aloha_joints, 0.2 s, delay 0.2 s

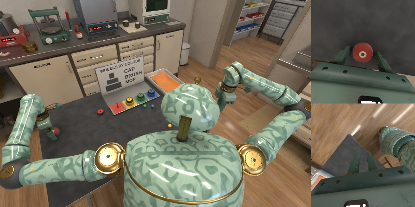R joints 141 59 -90 120 -110 131 -72, 442 -254 130, 0 0 -100, -100 0 0, 22. L joints 125 103 -90 96 137 -133 -16, 371 616 13, 0 0 -100, -85 -53 0, 76. Torso joints 135. Base. Camera -129 101 691, 73 -3 -68, -2 -100 2
[2.180, 1.804, -1.573, 1.683, 2.390, -2.321, -0.282, 0.69, 2.453, 1.026, -1.572, 2.102, -1.923, 2.284, -1.263, 0.20, 0.135, 0.000, 0.000, 0.000]

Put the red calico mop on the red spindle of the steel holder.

[2.180, 1.801, -1.574, 1.680, 2.389, -2.319, -0.284, 0.56, 2.453, 1.026, -1.572, 2.102, -1.923, 2.284, -1.263, 0.20, 0.135, 0.000, 0.000, 0.000]
